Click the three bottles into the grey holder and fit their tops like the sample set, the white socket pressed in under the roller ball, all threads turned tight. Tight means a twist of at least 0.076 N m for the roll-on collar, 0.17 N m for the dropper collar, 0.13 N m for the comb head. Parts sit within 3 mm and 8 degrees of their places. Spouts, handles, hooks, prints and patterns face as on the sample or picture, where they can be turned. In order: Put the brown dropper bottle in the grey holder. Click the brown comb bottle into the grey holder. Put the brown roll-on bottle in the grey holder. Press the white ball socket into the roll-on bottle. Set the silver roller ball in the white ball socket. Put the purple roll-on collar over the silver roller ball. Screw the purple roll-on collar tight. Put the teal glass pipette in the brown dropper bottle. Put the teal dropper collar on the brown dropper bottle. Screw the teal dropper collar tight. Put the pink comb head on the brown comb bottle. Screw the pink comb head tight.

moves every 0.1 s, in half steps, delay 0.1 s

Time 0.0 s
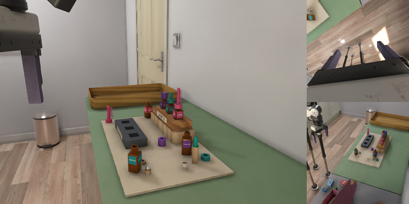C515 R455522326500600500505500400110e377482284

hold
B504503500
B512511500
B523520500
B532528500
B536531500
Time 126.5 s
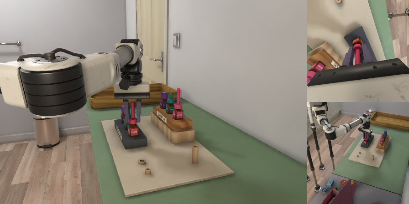C515 R482565434500600501400500502026e460516346

R498500501500612500500
R498500501501612502500
R500500500501612502500
R500500500500612500500e500504500
R498500501500610500500
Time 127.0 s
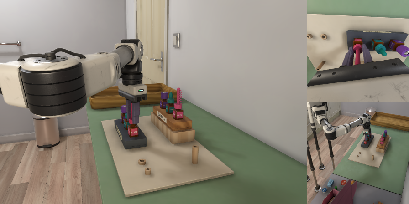C515 R482565434500600500452500588026e460516346

R498500501501610502500
R498500501501612502500
R498500501500612500500e500504500
R498500501500612500500
R498500501501612502500
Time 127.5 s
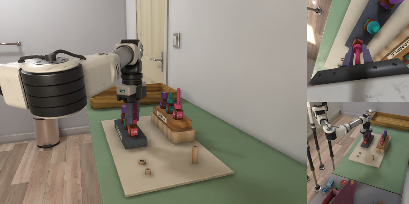C515 R482565434500600500552500585026e460517347

R498500501502610499500e499504498
R498500501500600500500
R498500501500584500534
R498500501502550499500
hold
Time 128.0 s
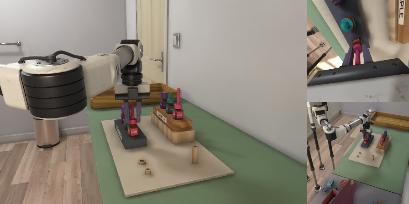C515 R482565434500600500599500513026e460517347

hold
hold
hold
R502500499500492500500
R502500499500458500500
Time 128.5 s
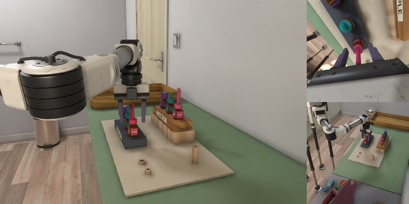C515 R482565434500600501599500511060e460517346

R500500500500422500500e500504500
R500500500500400500500
R500500500500392500500
R500500500500388500500
R500500500500388500500
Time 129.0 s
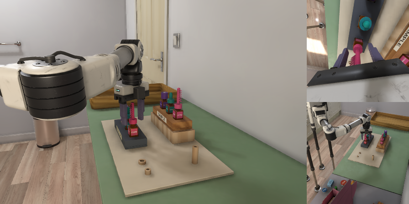C515 R482565434499600501561500579060e460517346

R500500500500388500500e500500500
R500500500500388500500
R500500500500390500500
R500500500502390499500
R500500500502388499500e499504498
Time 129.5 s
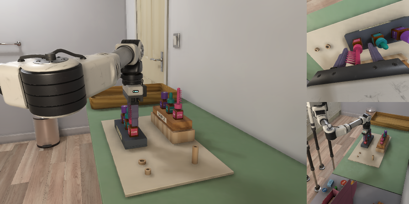C515 R482565434499600500462499592060e460516347

R500500500500388500500
R500500500500388500500
R500500500500388500500
R500500500500388500500e500506500
R500500500500390500500
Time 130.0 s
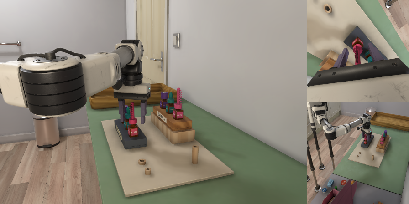C515 R482565434499600500401499513060e460516346

R500500500500390500500
R500500500500388500500
R500500500500388500500
R500500500500388500500
R500500500500388500500e500506500
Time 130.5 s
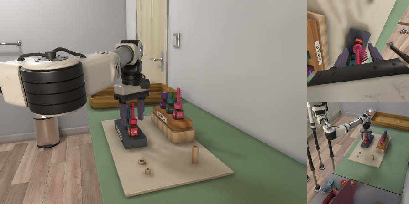C515 R482565434500600500439500421060e460516347

R500500500500388500500
R500500500500390500500
R500500500500390500500
R500500500500388500500
R500500500500388500483
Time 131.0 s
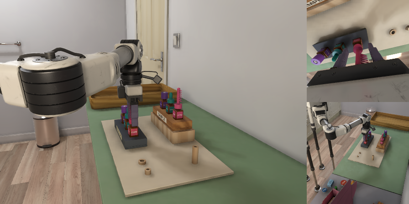C515 R482565434500600500538500407060e460516346

R500500500500394500500e499508498
R500500500500406500500
R500500500500442500500
hold
R500500500500496500500
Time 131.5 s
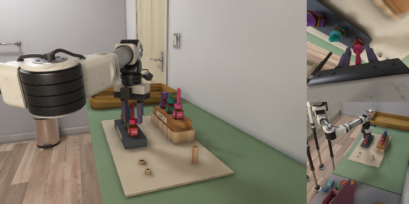C515 R482565434500600501591500459043e460516346

R500500500500500500479
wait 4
R500500500500500500495
hold
hold
R500500500500540500500
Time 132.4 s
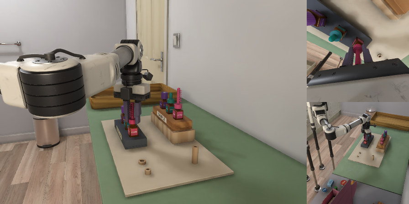C515 R482565434500600501591500460026e460516346

R500500500500584500500
R500500500500604500500
R500500500500608500500
R500502500500610500500e500506500
R500502500500612500500
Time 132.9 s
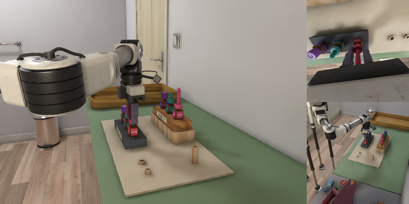C515 R482565434500600500534500406026e460516346

R500500500500612500500
R500502500500612500500
R500502500500612500500
R500502500500610500500e500506500
R500502500500610500500
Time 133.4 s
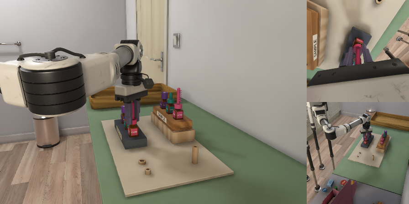C515 R482565434500600500435500424026e460516346

R500502500500612500500
R500502500500612500500
R500502500500612500500
R500502500500612500500e500506500
R500502500500612500500
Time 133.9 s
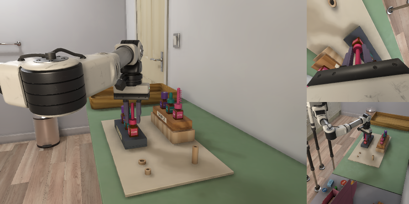C515 R482565434500600500402500518026e460516347

R500502500500612500500
R500502500500610500500
R499502498500610500500e499508498
R500502500500612500500
R498502501500612500500
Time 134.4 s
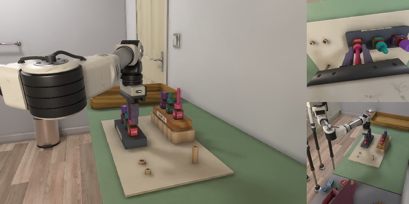C515 R482565434500600500465500594026e460517347

R498502501500612500500
R500502500500612500500e499508498
R500502500500612500500
R498502501500610500500
R498502501500610500500
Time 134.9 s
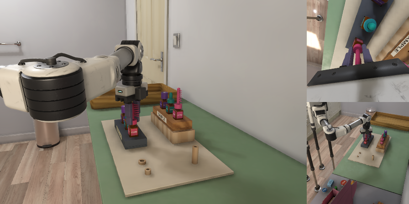C515 R482565434500600500564500577026e460518347

R498502501500606500500
R500502500500596500535
R500502500500558500500
R500502500500520500500
Re500506500
